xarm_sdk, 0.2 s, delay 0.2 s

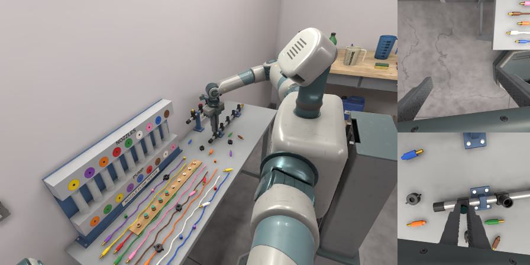R 521 -470 74, 0 0 -100, -41 -91 0, 14. L 397 602 261, 0 0 -100, 0 -100 0, 128. Base. Camera 76 613 876, 38 -73 -57, -91 -40 -9
right.set_servo_cartesian([520.7, -470.2, 74.3, 179.8, -0.2, -24.4])
right.set_gripper_position(91)
left.set_servo_cartesian([396.9, 601.6, 261.0, 179.9, 0.1, 0.1])
left.set_gripper_position(850)
base.move(0.0, 0.0, 0.0)

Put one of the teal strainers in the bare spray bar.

right.set_servo_cartesian([521.0, -470.8, 73.6, 179.8, -0.1, -24.4])
right.set_gripper_position(164)
left.set_servo_cartesian([397.1, 601.6, 260.8, 179.9, 0.1, 0.1])
base.move(-0.1, -0.1, 0.0)
